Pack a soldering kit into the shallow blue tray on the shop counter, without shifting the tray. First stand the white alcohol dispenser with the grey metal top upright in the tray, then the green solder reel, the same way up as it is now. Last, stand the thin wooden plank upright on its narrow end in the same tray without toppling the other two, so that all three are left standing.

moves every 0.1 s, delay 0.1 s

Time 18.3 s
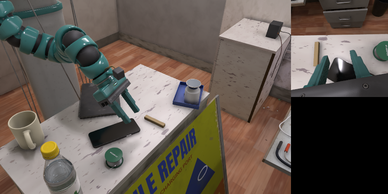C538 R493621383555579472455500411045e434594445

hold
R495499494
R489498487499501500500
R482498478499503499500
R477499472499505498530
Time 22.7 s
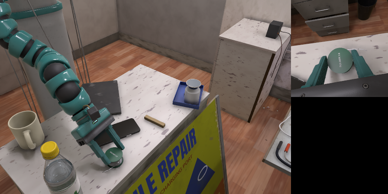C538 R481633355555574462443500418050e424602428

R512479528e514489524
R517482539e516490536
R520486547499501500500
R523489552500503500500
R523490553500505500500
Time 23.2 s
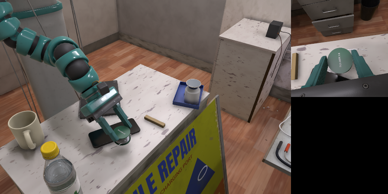C538 R488624373555574461442500418050e432598446

R524492552500506500500
R525494551499507500500
R528494550499508500500
R530493549500508500500
R531493547500507500500
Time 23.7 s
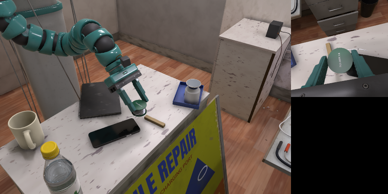C538 R501621399549574454433499426050e438596469

R532493545500507499500
R535493544500507499500
R537493542500507499500
R538494541500507500500
R539493539500507499500
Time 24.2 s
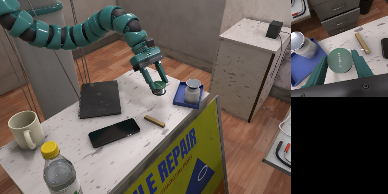C538 R519618422542574448423499436050e448591480

R540496537501507499500
R540499534501507499500
R539505530501506500500e534479496
R537512524501505500500e535480496
R530517512501504499500e529483494
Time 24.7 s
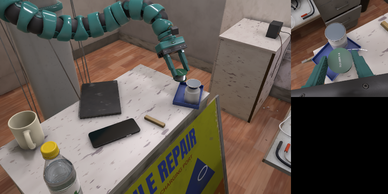C538 R540619440535574442416499446050e465580480

R521521502e521486490
R512521496501500500500e513492490
R505517494501500500500
R501509495
hold
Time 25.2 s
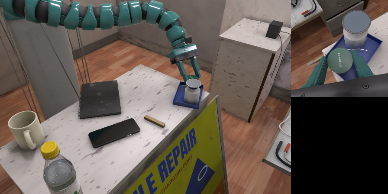C538 R549628440534574442414499449050e471576477

R499500500
hold
hold
hold
hold
R498498499
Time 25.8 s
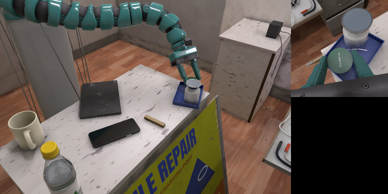C538 R549629440534574442414500449050e471576477

hold
hold
hold
R499503500
R499507500
R499509501
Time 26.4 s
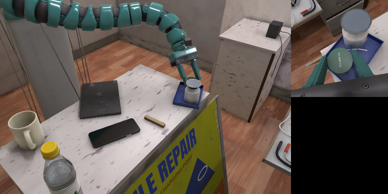C538 R549630439534574442414499449050e471577476

R499507501
R499506500
R499505500
R499504501
R499502501
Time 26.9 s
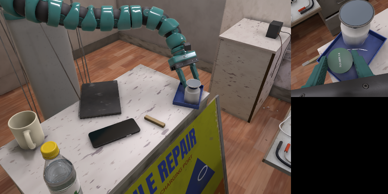C538 R548634439534574442414500449050e472578476

hold
R499500501
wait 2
R499500501501500500510
R499500501501500500508
hold
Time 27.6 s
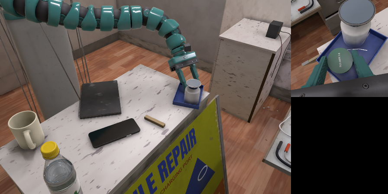C538 R548634439534574442414500449060e472578476

hold
hold
hold
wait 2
R496490503499498500500
R492481504499496500500
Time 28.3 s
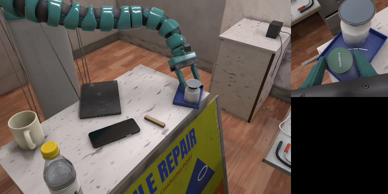C538 R548633440534574442415499448058e471579477

R485480499500493500500
R480483491499490499500e469519497
R477487484499487499496
R474489479499485499500
R471493475498485499487
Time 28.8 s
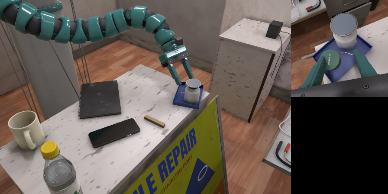C538 R538625435546574450427500432058e455589477

R469496471498484499500
R467498467498484499484
R464500462499489499500
R462502460499495499500
R462504460
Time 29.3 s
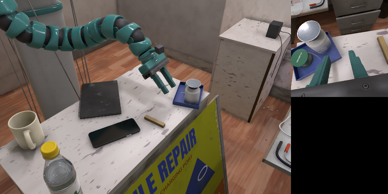C538 R520626417557572461443500418039e441596473

R463505461
R467508463
R473512470e489508485
R484514477
R493515486
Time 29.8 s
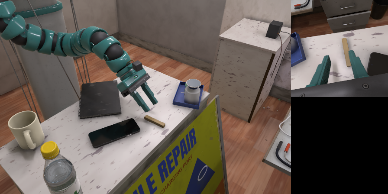C538 R506631400557572461443500418039e434601465

R498510494
R499503499
hold
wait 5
R500500502
hold
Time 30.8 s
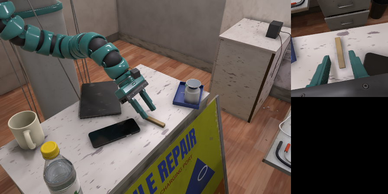C538 R505634398557572460443500418039e434603464

R500499501
hold
hold
R501504500
R502509499
R502510499
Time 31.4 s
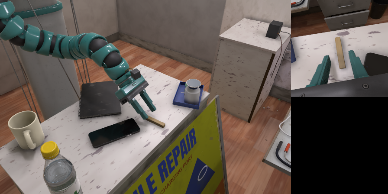C538 R506635398557572460443500418039e434603463

R502509500
R502507500
R502505500
hold
hold
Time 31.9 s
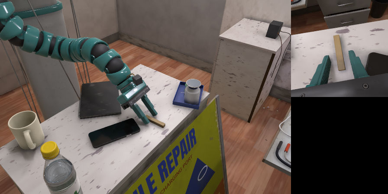C538 R507639397557572460443500418039e433605462

hold
R500499501500500500470
hold
hold
hold
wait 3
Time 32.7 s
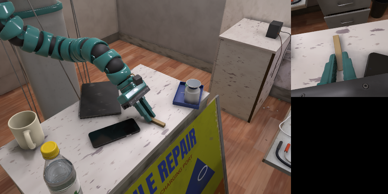C538 R507639397557572460443500418013e433605462

R499499500500500500494
hold
R500499501
hold
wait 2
R500493501500501499500
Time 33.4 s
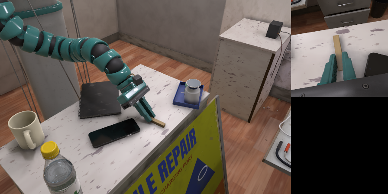C538 R507639397557572461443500418013e433605462

R501486502502502498500
R502483505505504497500
R504485508508507495500
R505487510510509493500
R505488510511511492500
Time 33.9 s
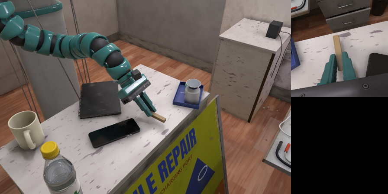C538 R508632399558572462437511423013e435600464

R505489511512512492500
R505490510513512492500
R505491510513511492500e502495501
R505491510513511492500e502497501
R506491511513512492500
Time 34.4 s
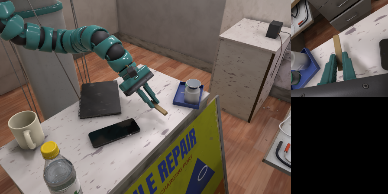C538 R511628404561572466426536443013e436596466

R506491511514512492500e502495502
R506492511514511492500e501499500
R505492510513511493500
R505492510513512493500
R506492511514512493500e502498500
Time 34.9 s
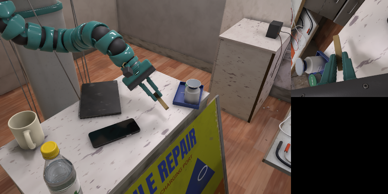C538 R514624409564571470423557471013e437594468

R505493511514511493500e502500500
R505493511514511494500e503498501
R506494511514511494500e502498501
R506493512514512494500e503498501
R506494512515512494500
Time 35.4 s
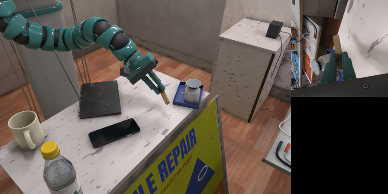C538 R517620415566571475427569504013e438593468

R505494512515511494500
R505494511514511495500e501497501
R506494511514511495500e503500499
R506494511515511495500
R506495512515511495500e502498500
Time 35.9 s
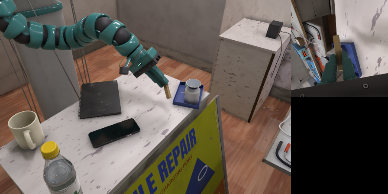C538 R520617420568571480438570537013e439591470

R506495512515512496500e503500501
R506495512515512496500
R507495512515511496500
R507495511515511496500e502498498
R507495511515511496500e504499498
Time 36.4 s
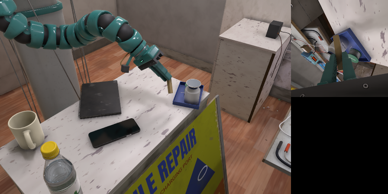C538 R523615426569570485454559566013e441590470

R508496511515511496500e502498500
R509497511515511497500e503497499
R508499511515511497500e503500498
R508500511516511497500
R509501511516511497500
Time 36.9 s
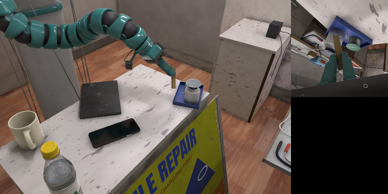C538 R527614431571570490473539588013e442589470

R509503510516511498500
R509504508515511498500
R510506507515510498500
R510508506514510499500
R508509503512509499500
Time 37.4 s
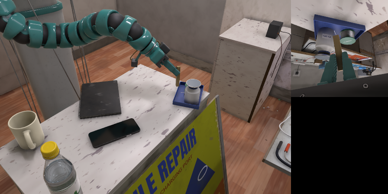C538 R533617436572570496492513599013e443588467

R508510503509507499500
R507511502506504499500
R506510501504503499500
R503506500
R501502501501500500500
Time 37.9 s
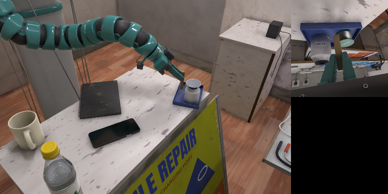C538 R537622436572569498503500600013e443590464

R499500501
Re501506498
hold
hold
hold
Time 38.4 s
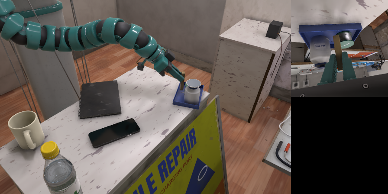C538 R537622436572570499502500600013e444592464

hold
hold
R500498501
hold
hold
R500499501
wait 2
R500504501
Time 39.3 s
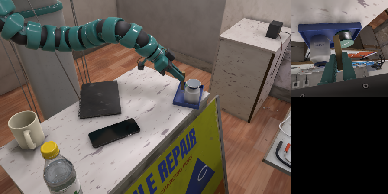C538 R537622436572569499502500600013e444591464

R500508501
R500510500
R499509501
R499507501
R499506501
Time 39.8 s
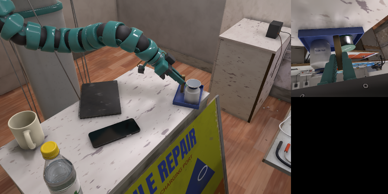C538 R537626436572569499502500600013e443594463

R500504501
R500503501
hold
hold
R500499501
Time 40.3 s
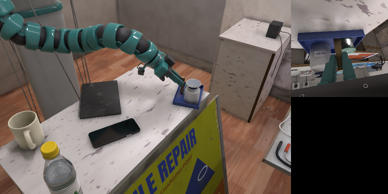C538 R537627436572569499502500600013e443595463

hold
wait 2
R499499501500500500511
hold
R500500501
hold
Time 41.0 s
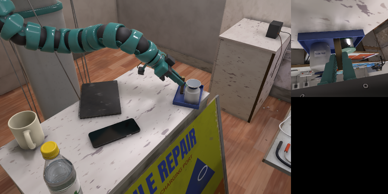C538 R537627437572570499502500600022e443594463

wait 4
R499499500
hold
R499500500
hold
hold
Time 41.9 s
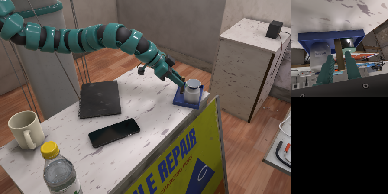C538 R537628436572570499502500600024e443595463

hold
R496494501
R492488501
R490481501
R489475501500500500540
R489468500500500500540
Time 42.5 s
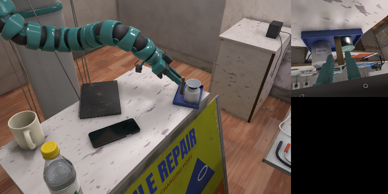C538 R534622436572569499502499600024e442591466

R489464501499500500540
R492461500499500500540
R495465502500500501540
R497471501500501500540
R497479501500500500540
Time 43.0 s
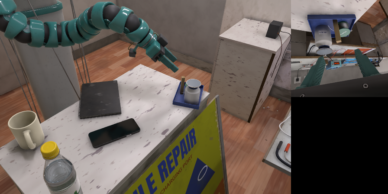C538 R529605436572570499502500600064e444582469

R498488501500500500540
R500495501500500500540
R500499501500500500525
Re503508495
hold
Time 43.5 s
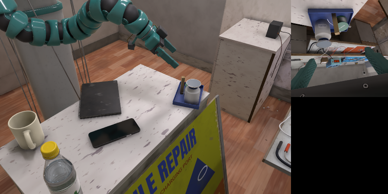C538 R529601436572570499502499600104e445581468

hold
hold
hold
hold
hold
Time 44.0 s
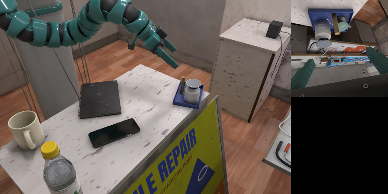C538 R529601436572570499502500600110e445582468

hold
hold
hold
hold
hold
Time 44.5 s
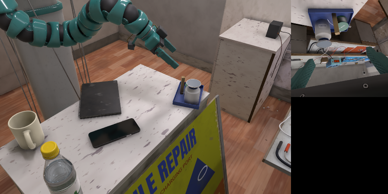C538 R529601436572570499502500600110e445582468

done
